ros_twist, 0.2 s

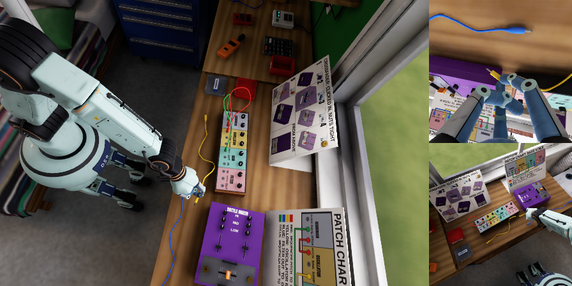R 512 -118 972, 40 -18 -90, 45 89 3, 13, tips 0 27 101, 7 3 146, -7 4 146. Base. Camera 555 -274 1759, -1 43 -90, 98 17 6

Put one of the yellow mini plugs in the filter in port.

twist: {linear: {x: 0.017, y: 0.057, z: 0.028}, angular: {x: 0.38, y: -0.46, z: -0.36}}
gripper: {position: 0.000}
thumb: {thumb_x: 0.000, thumb_y: 0.000, thumb_z: 0.000}
index: {index_x: 0.000, index_y: 0.000, index_z: 0.000}
middle: {middle_x: 0.000, middle_y: 0.000, middle_z: 0.000}
cmd_vel: {linear: {x: 0.000, y: 0.000}, angular: {z: 0.00}}
